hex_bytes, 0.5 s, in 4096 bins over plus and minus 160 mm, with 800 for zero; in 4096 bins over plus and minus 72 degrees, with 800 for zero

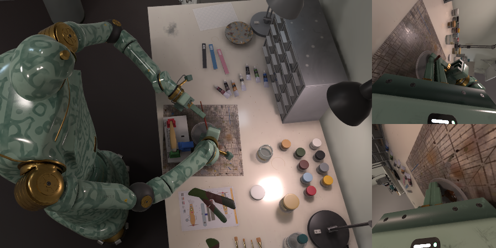R 156 1337 611, 23 67 70, -21 74 -64, 0. L 102 1290 667, 77 45 -44, 17 -82 -54, 4. Base. Camera 1354, 3 90 44, 100 -3 0

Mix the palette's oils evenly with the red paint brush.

800800800800800800FFF75085780F800800800FFF800800800
